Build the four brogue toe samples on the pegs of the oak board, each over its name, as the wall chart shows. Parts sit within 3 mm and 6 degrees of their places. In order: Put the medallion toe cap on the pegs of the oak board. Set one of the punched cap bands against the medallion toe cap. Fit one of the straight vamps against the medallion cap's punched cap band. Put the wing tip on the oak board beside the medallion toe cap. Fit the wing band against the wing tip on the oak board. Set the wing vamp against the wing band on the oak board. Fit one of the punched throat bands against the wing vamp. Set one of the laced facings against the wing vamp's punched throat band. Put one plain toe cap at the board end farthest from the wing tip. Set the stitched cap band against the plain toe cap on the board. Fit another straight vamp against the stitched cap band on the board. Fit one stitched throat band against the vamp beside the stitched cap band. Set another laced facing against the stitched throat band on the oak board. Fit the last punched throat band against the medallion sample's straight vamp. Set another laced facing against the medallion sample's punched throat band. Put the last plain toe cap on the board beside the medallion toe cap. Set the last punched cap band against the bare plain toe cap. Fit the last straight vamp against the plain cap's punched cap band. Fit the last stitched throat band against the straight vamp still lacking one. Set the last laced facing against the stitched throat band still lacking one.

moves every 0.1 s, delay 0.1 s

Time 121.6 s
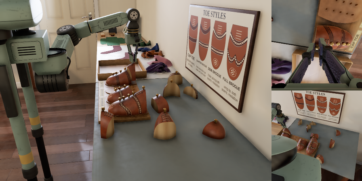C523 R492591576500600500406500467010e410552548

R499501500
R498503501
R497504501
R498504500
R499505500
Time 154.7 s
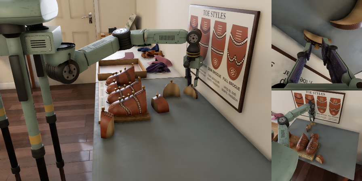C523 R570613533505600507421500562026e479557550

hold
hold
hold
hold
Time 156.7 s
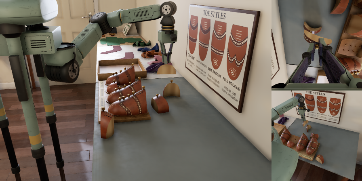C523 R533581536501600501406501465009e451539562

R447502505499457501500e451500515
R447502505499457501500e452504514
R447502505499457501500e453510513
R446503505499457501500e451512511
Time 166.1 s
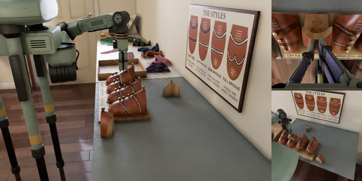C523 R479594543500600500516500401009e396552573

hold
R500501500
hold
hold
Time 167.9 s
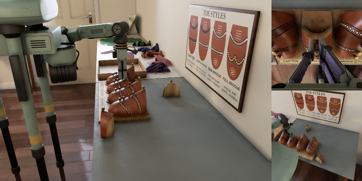C523 R478604543500600500515500401009e394558574

hold
hold
hold
hold
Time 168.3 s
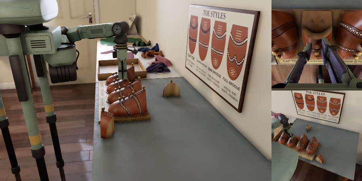C523 R478604543500600500515500401027e394558574

R505494499500504500500
R513485498500510500500
R528484496500521500500
R544489495500532500500e546485503
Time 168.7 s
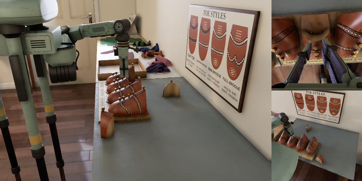C523 R480601542500600500509500400026e397556574

R554495494500539500500e555487502
R558496494500542500500
R558498493500543500500
R557499493500542499500
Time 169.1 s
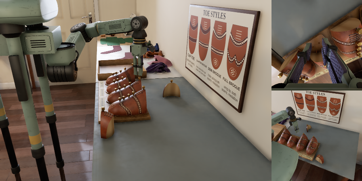C523 R504598540499600499450499413026e420553575

R556499493500542499500e551496489
R558498493500543499500e551492484
R556498494501541499500
R552500494500539499500
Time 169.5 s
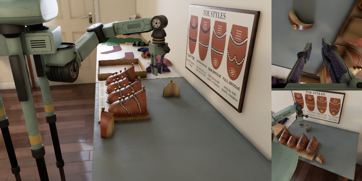C523 R528597537499600499410499457026e443553571

R541503495500531499500
R527508497500521499500
R515508499501511499500
R506504501501504499500
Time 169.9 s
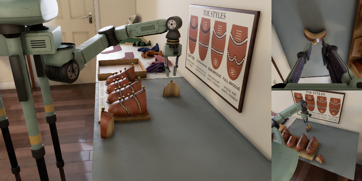C523 R543599535499600499400499496026e460556565

hold
hold
R500506500
R500513500
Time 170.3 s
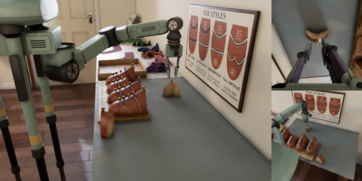C523 R544599535500600500400500498026e461556564

R500516500
R500515500
R500512500
R500508500
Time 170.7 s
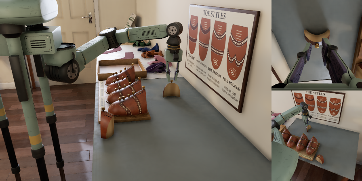C523 R544606535500600500400500498026e460559565

hold
hold
hold
R499500500500500500474
hold
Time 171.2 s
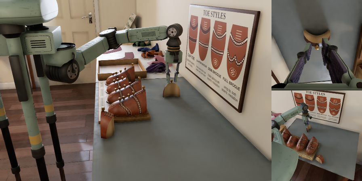C523 R544607535500600500400500498026e460560566

hold
hold
hold
hold
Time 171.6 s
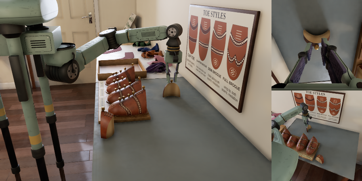C523 R543607535500600500400500497020e460560566

hold
hold
hold
hold
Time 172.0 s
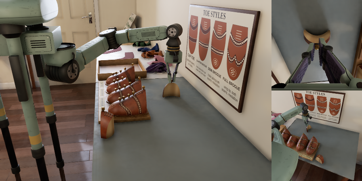C523 R543607535500600500400500497010e460560566

hold
hold
R498494501500498500500
R494484501500495500500
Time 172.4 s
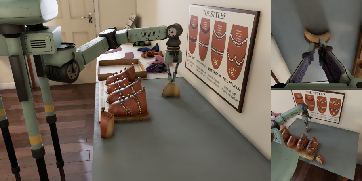C523 R543607535500600500400500497009e460560566

R484477502500487500500
R471476504500476500500
R460477507500467500500
R455480507499463500500
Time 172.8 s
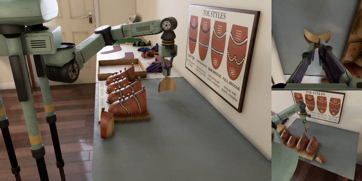C523 R535598536500600500404500472009e454555567

R454482507499461500500
R453483507500460500500
R453483507500461501500
R453482507499460501500
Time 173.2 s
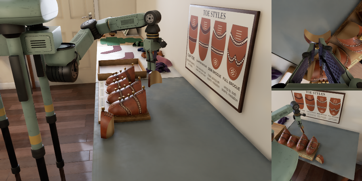C523 R516591539501600501433501426009e435548572

R453482507499460501500e452485498
R453483507499461501500e455496500
R456487507500463501500e457498498
R461494506500467501500
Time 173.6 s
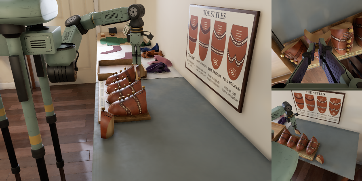C523 R496583542501600500484500401009e415543572

R471508504500475501500
R482526503499485500500
R493534502499494500500
R498530501500498500500
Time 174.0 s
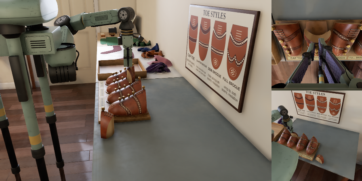C523 R485589544500600500514500401009e401543570

R499519499
R500508499
hold
R500500501
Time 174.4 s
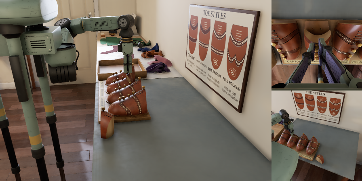C523 R485596544500600500515500401009e400546571

hold
R499501500500498500500
R498502500500496500500
R497504501500496500500
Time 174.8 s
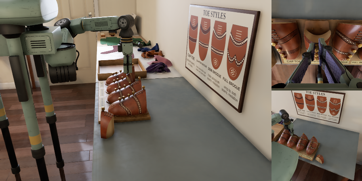C523 R485597544500600500517500402009e399547571

R498505501500497500500
R500506500
R500506500
R500505500
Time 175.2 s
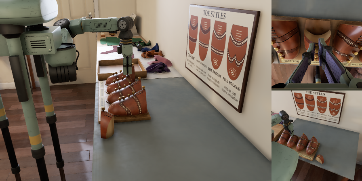C523 R484599544500600500521500402009e398547571

R500505500
R500506500
hold
R500501500
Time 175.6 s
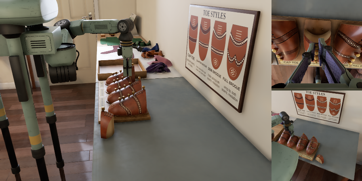C523 R484601544500600500521500402009e399548572

hold
hold
R500500500500500500517
hold
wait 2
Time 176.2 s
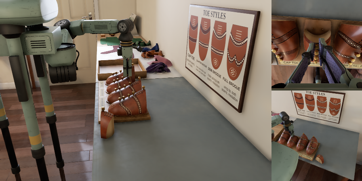C523 R484601544500600500521500402013e398548572

hold
hold
R500496498
R499486493500501500500
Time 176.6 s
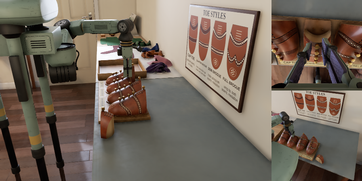C523 R484601544500600500521500402026e398548572

R496480482500502500500
R492483464500503500500
R490489448500504500500
R488493438500505501500e525497504
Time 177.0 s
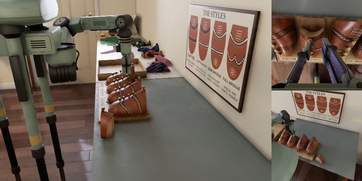C523 R483595536501600500518500402026e399544570

R487496436499506501500e532498504
R487498436499506500500e541499503
R487497435499506500500e549495499
R487497435499506501500e560497497
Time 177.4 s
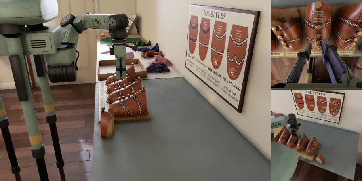C523 R477592510501600501510501401026e412541571

R487497435499505501500e572498490
R488497436499505500500e579499482
R488496435499506500500e589503471
R487496435499506501500e589503460
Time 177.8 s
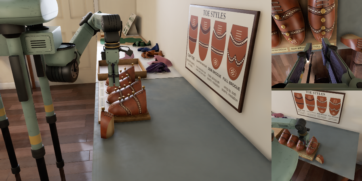C523 R473591486500600501504501400026e440539566

R487497436499505501500e583502448
R488499439499505500500e574504440
R490503447499504500500e557503444
R493509462499503500500e540508458
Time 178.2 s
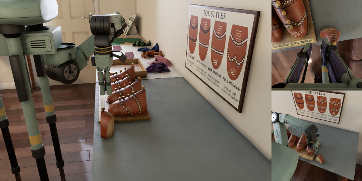C523 R467590457500600501494501400026e475539545

R496511479499502500500e525512475
R498507491e513510489
hold
R500500499499500500500
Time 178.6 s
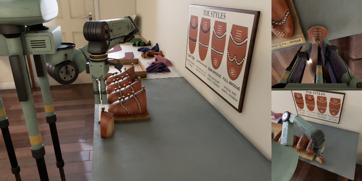C523 R465593446500600501491501400026e487542532

hold
hold
R500507500
R500514500
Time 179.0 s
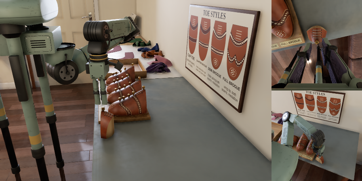C523 R465593446500600500491500400026e487543533

R500517500
R500515500
R499512500
R500508500
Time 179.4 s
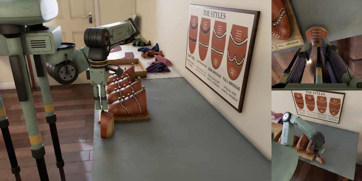C523 R465599446500600500491500400026e488544533

R500504500
hold
hold
hold
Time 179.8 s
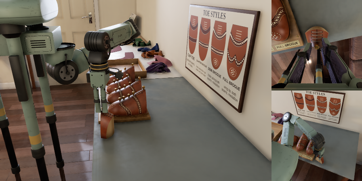C523 R465602446500600500491500400026e488545533

R500500500500500500474
hold
hold
hold
hold
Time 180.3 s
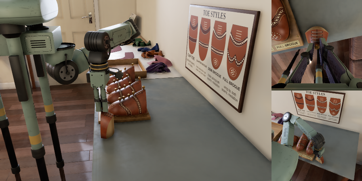C523 R465602446500600500491500400011e488545533

hold
hold
hold
R501492502500501500500
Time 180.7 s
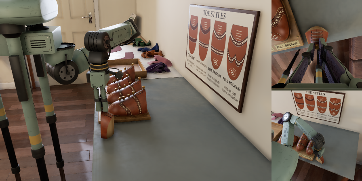C523 R465602446500600500491500400010e488545533

R502479505500503500500
R504467513500511500500e495505511
R508460525500521500500e493514520
R512461535500530500500e483511530
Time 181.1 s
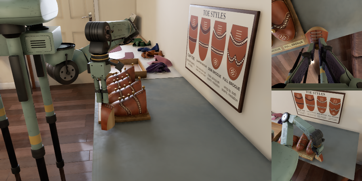C523 R466592450500600500480500402010e486545535

R514464542501535500500e472503537
R514469545501538500500e464500539
R515472547501539500500e459499538
R516476548501540500500e457499535
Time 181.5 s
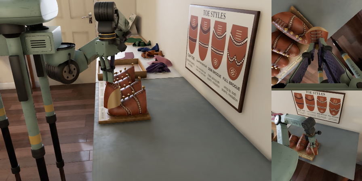C523 R472577467500600499435499424010e476549550

R516480549501541500500e458502531
R516485549501542500500e460505527
R516488550501542500500e459505525
R516490551501543500500e452498522
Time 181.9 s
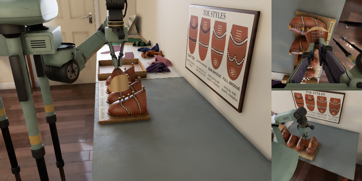C523 R478570488500600499403499474010e459550563

R516491550501542500500e449491517
R517491550501542499500e450489512
R517491550500542499500e456490508
R517494551500543500500e462491505
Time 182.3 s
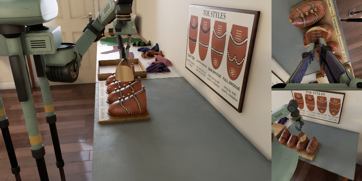C523 R484566506500600500404500527010e439549571

R517498552501544500500e469494503
R517503551501543499500e476500503
R517509552501543499500e480502503
R515516547500539500500e480500502
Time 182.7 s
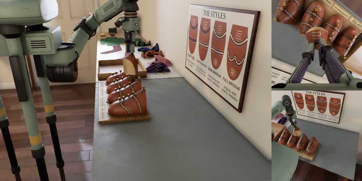C523 R492566530500600499443500582010e426547573

R513523540501534500500e479496500
R510533529501524500500e479495499
R506546517501514500500e484505502
R502548507e489517506
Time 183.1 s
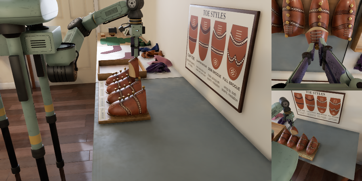C523 R496577545499600500482500598010e418546573

R500538501e494518506
R500521499e496511504
R500508499500500500500e499503501
hold
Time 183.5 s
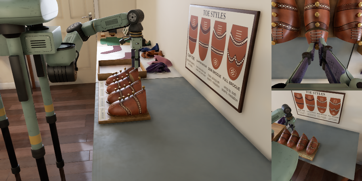C523 R497591545500600500485500599010e415552575

hold
R500500500500501500500
R498502500500504500500
R497503500500507500500
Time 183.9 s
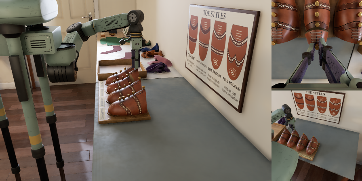C523 R497591545500600500486500599010e415553575

R497504500500506500500
R499505500
R500505500500501500500
R500505500
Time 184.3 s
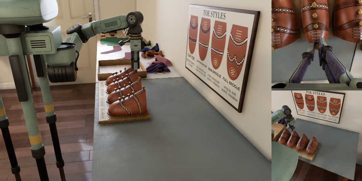C523 R496593545500600500493500600010e414555576

R500505500
R500506500
R500504500
hold
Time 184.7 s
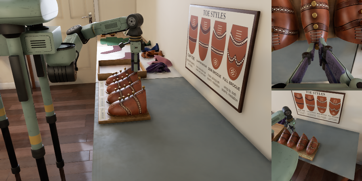C523 R496596545500600500493500600010e414556576

hold
R500500500500500500540
R500500500500500500540
R500500500500500500540
